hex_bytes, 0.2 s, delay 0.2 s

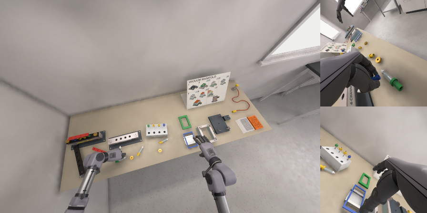R 255 759 100, -9 94 33, -25 -34 91, 96, tips 15 -12 123, 26 105 124, 5 106 125, -16 106 122, -40 102 103. L -311 916 52, -3 98 18, -99 0 -13, 14, tips 15 -31 124, 21 -58 126, 5 -62 125, -12 -43 56, -28 -40 51. Base. Head 0 62. Camera 968, 0 88 47, 100 0 0

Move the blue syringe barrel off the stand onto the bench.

8008008008008008000008008008008008008008008008008008008008008008008EE99B7BF7EC8D6803FFF8007E57F37F38237EE80081A7F4800800800800800800800800800800800
